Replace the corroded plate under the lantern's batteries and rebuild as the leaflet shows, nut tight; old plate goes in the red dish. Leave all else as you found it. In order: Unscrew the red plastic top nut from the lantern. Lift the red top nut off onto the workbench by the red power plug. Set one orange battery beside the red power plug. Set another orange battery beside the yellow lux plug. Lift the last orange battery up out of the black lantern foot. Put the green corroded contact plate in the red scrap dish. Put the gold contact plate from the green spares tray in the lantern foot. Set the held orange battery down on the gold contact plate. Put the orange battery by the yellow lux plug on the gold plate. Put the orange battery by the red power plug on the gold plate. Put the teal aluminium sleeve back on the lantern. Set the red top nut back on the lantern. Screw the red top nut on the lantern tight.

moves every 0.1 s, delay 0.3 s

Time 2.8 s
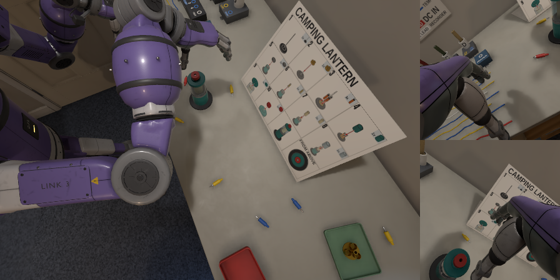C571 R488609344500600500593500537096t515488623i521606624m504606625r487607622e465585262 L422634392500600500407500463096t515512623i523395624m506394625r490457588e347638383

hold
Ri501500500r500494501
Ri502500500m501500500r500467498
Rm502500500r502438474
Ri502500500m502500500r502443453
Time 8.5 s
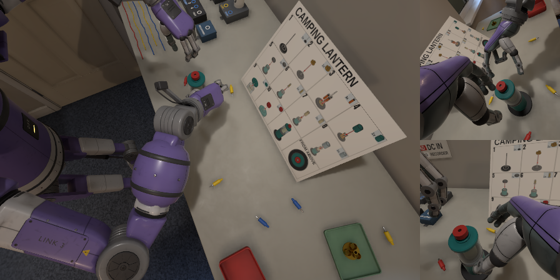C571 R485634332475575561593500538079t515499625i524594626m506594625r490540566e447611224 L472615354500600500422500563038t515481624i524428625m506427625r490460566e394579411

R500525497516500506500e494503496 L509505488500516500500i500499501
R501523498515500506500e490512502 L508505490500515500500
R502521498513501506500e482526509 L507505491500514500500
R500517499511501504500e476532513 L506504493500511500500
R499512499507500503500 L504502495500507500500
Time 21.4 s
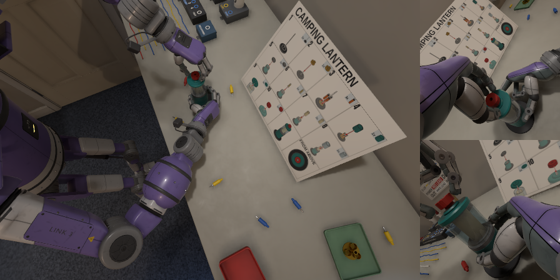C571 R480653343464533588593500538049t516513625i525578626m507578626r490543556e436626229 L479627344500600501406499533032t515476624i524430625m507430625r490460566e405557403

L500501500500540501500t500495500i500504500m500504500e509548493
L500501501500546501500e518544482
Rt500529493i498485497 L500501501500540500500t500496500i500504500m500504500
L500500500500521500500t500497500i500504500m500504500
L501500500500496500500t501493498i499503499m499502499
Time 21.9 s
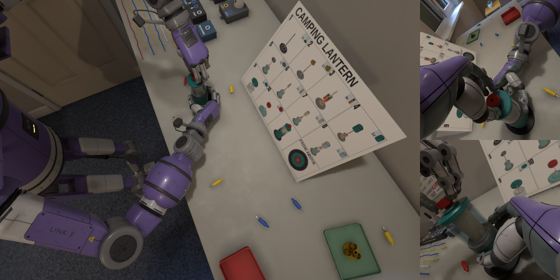C571 R480653343464533588593500538049t516514625i525578626m507578626r490543556e436626229 L479626344500600500446500584029t515475624i524431625m507431625r490460566e406572403

L501501500501472500500t502481494i498508498m499507497r500499498
L500501500501458500500t503471489i498512496m499511495r500500497
L500500500500455499500t503475490
L500500499499457499500t503475491i498513496m500511496r500500497
L501500499499458500500t503477491r500500497
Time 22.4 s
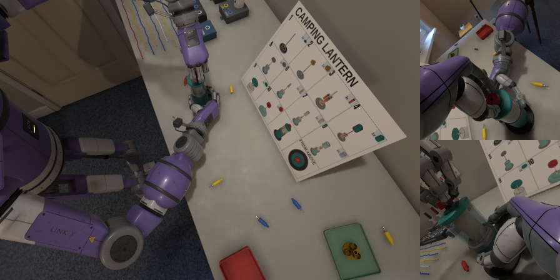C571 R480653343464533588593500538049t516514624i525578625m506578626r490543556e437626229 L480627344500600501462499592020t515470624i524436625m506436624r490460565e408578401

Rt500528495i498486498 L501500500499457500500t503478492i498512496m500510496
L501500500500456500500t504480493i498510497m500509497r500499497
L501500500500452500500t504483495i498508498m500507498
Rt500527495m499487497 L501500500501445500500t504485496i498507498m499506498r500499497
L502500500501441500500t503486496i499507498
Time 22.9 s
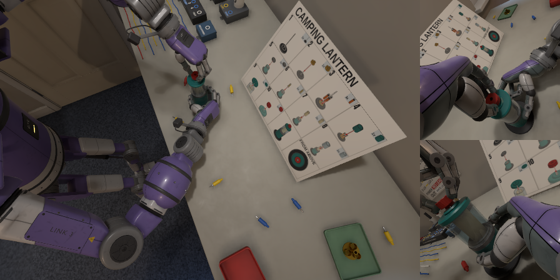C571 R480653343464533588593500538049t516514624i524578625m506578626r490543556e437626229 L479627344500600500407500537017t514469624i524437625m506437624r490460560e403572406

L502500500501439500500t502487496i499506498m500505498r500499498e534503459
Rt500528494m500486497 L501500501501439500500t502488497m500504499e533502454
L500501500501438501500t503489497i499505499m500503499r500499499e531490450
R499503500 L499501500501439501500t503488497r500499499e527475449
Rt500529493i499485497m499485496 L500500501501439501500e522471448
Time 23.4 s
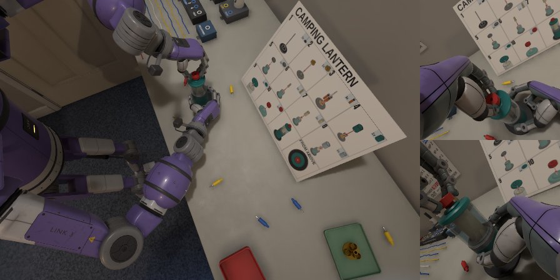C571 R480653343464533588593500538049t516514625i524578626m506578626r490543556e437626229 L480627344500600499417500444018t514470624i524437625m506437624r490458557e415573393

L500500501501438501500e518488449
L500500501501439501500e513505455
L500500500500450501500t502493498i499503499m500502499e508506464
L499500500500474501500t500499500i500501500m500501500
L499499500500490501500t500501500i500499500m500499500
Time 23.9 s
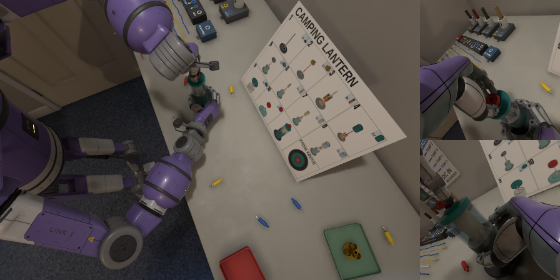C571 R480653343464533588593500538049t516514624i525578625m506578626r490543556e436626229 L480627344501600500513500401019t514470624i524437625m506437625r490457556e428565367

Rt500528494m500486497 Lt501502500i500498500m500499500
Lt501502500i500497500m500497500
Lt501502500i500497500m500497500
Lt500503500i500496500m500497500
Lt500503500m500498500r500501503
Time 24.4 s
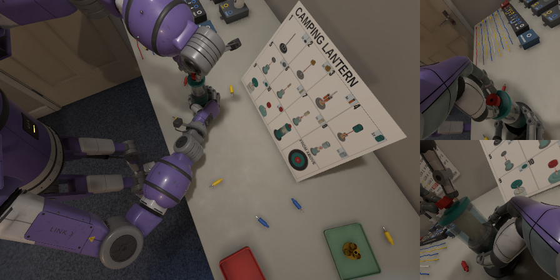C571 R480653343464533588593500538049t516514624i525578625m506578626r490543556e436626229 L480626344500600501557501418022t513472624i524436625m506435625r490457555e430567357

Rt500527495i498486498 L500501500500503500500t501502500m500498500r500501505
L500501501500522500500i500499500r500501506e497498516
L501500501500545500500r500501505
L500499500500557500500r500501505e489478536
L500500500500559500500r500502504
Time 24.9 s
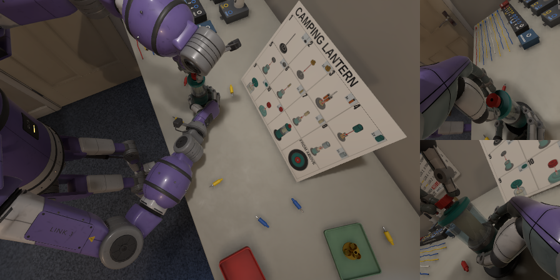C571 R480653343464533588593500538049t516514624i525578625m507578626r490543556e436626229 L479627344500600501555501417030t514476624i524431625m506432625r490458558e430567358

L499500500500559501500r500501503
L500500500499561501500
L500500500499560501500
L499500500499559500500e470494544
L499500500499559500500
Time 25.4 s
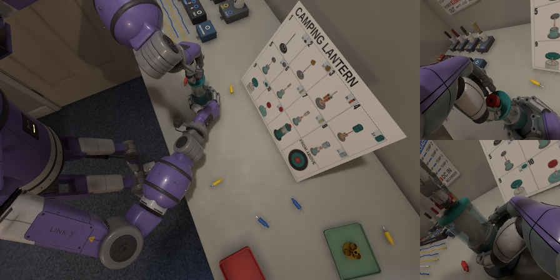C571 R480653343464533588593500538049t516514624i525578626m507578626r490543556e436626229 L480627344500600501462501407031t515476624i524430625m506431625r490460565e424559376

L500500501499559500500e469499536
L501501501499551500500
L501499501499544500500
L501500501499538501500
L502500501499536500500
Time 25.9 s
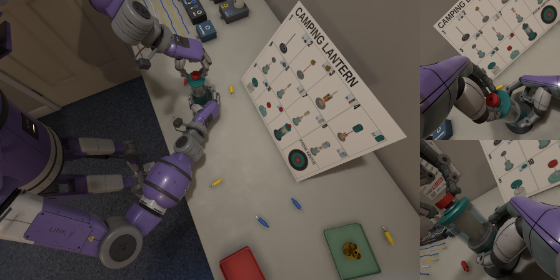C571 R480653343465533588593500538049t516514624i525578626m507578626r490543556e436626229 L479627344500600501400500492031t515476624i524430625m506431625r490460566e409556398

L502500500499535500500
L501500500499535500500e501533504
L501500500499538500500t500496500i500504500m501503500e505547499
L501501501500543500500t500495500i500505500m501504500e513550488
L501500501500546500500i500505500
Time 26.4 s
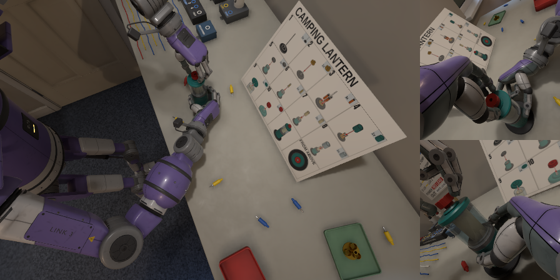C571 R480653343465533588593500538049t516514624i525578626m507578626r490543556e436626229 L479626344500600501420500560031t515476624i524430625m506431625r490460566e404560404

L499502500500531501500t500499500i500504500m500504500
L500500499500510500500t501493498i499503499m499502499
L500501500501484500500t502481494i499508497m499507497r500500497
L500501501501463500500t503471489i498512495m499511495
L500500500500455500500t503474490m500510496r500500497
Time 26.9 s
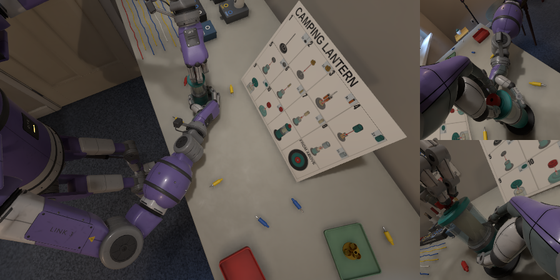C571 R480653343464533588593500538049t516513624i525578626m507578626r490543556e436626229 L479626344500600499477501597023t515473625i524436625m507435625r490460566e410578398

L501500500500456499500t503474491i498513496m500511496r500500497
L501500499500458499500t503475491
L500500500499458500500t502476491r500500497e498494502
Rt500528494 L500500500499455500500t502478492i498511496m500509496r500499497
L501500500500454500500t502482494i498509497m500507497
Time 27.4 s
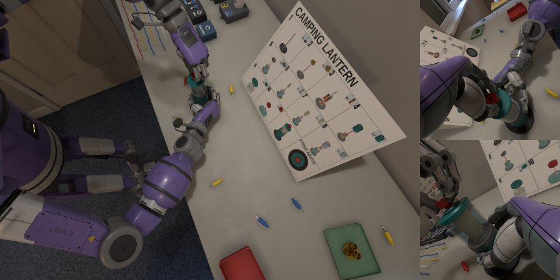C571 R480653343465533588593500538049t516514624i525578626m507578626r490543556e436626229 L479627344500600501428499569018t515469624i524437625m506437624r490460562e403574405

L501500500500449500500t502484495i499508497r500499497
L501500500500443500500t502485496i499508498m499506498e528501472
L501500500501439500500t501486496i499508498r500499498
L501500500501438500500i498507498e535503456
L500501500501439500500m500505498r500499499e532498453
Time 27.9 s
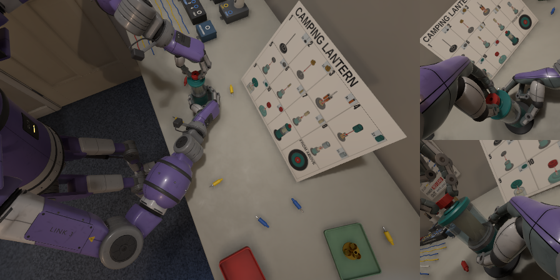C571 R480653343464533588593500538049t516514624i525578626m507578626r490543556e436626229 L479627344500600500400500495018t515470624i524437625m506436624r490459558e407573402

L500501500501439501500t502486496i499506498e529482449
L500501501501439501500e525470447
L500500501501438501500t502485496i499507498e520478448
L500500501501439500500t502484495m500506498
L500500500500444500500t502487496i499506498m500505498e511507459
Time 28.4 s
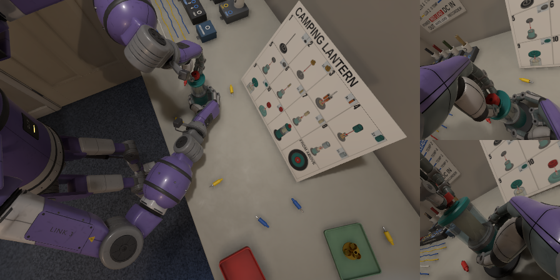C571 R480653343464533588593500538049t516514624i525578626m507578626r490543556e436626229 L480627344501600499459500409019t514470624i523437625m506437624r490457556e423570380

L499500500500462500500t501495499i500502499m500502499
L500499500500483500500t500501500i500499500m500499500
Lt500502500i500499500m500499500
Lt500502500i500498500m500498500
L500500500t500502500i500498500m500498500
